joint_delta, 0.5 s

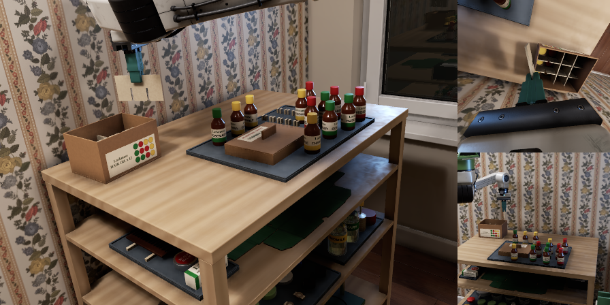R joints -37 79 73 65 -73 -101 -50, 927 32 205, -1 0 -100, -44 90 0, 2. Torso joints 441. Base. Camera 50 644 412, 64 -67 -38, -74 -66 -8

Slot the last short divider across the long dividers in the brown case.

R477490504448518526654498 B500500500
